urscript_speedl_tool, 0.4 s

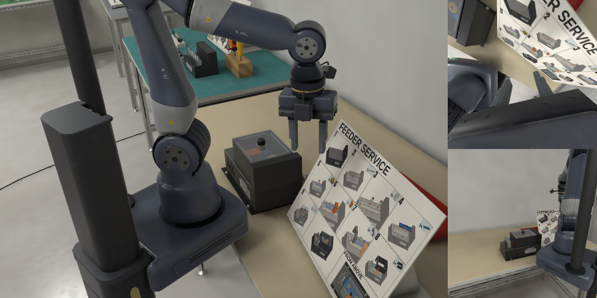R 134 486 875, 0 100 -1, 92 0 -39, 48. Base. Camera 1629, -5 48 88, 100 10 0

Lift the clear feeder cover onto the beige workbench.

speedl(in_tool([0.225, -0.154, 0.036, -0.01, 0.02, -0.66]), a=5)
rq_move(157)
set_base([0.000, 0.000, 0.000])
